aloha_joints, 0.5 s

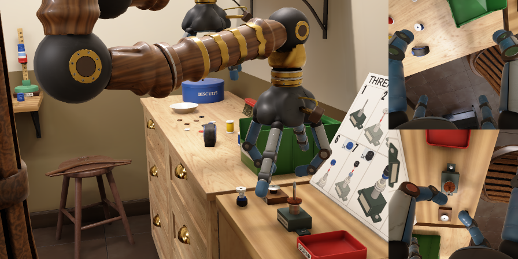R joints -12 -12 17 111 4 -99 -120, 442 -294 105, 0 1 -100, -44 90 1, 38, tips 0 -29 163, 146 0 158, 0 28 163, -145 0 158. L joints -73 41 88 107 -43 -104 63, 586 131 259, 0 0 -100, 0 -100 0, 195, tips 0 110 179, 110 0 179, 0 -110 179, -110 0 179. Torso joints 631. Camera -255 -940 444, 57 78 -25, 80 -60 -4
[-1.269, 0.720, 1.537, 1.865, -0.746, -1.811, 1.095, 1.00, 0.000, 0.110, 0.179, 0.110, 0.000, 0.179, 0.000, -0.110, 0.179, -0.110, 0.000, 0.179, -0.206, -0.216, 0.288, 1.940, 0.066, -1.731, -2.096, 0.19, 0.000, -0.029, 0.163, 0.146, 0.000, 0.158, 0.000, 0.028, 0.163, -0.145, 0.000, 0.158, 0.631]

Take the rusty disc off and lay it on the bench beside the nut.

[-1.269, 0.720, 1.537, 1.865, -0.746, -1.811, 1.095, 1.00, 0.000, 0.110, 0.179, 0.110, 0.000, 0.179, 0.000, -0.110, 0.179, -0.110, 0.000, 0.179, -0.193, -0.206, 0.319, 1.827, 0.061, -1.631, -2.145, 0.19, 0.000, -0.029, 0.163, 0.146, 0.000, 0.158, 0.000, 0.029, 0.163, -0.146, 0.000, 0.158, 0.631]
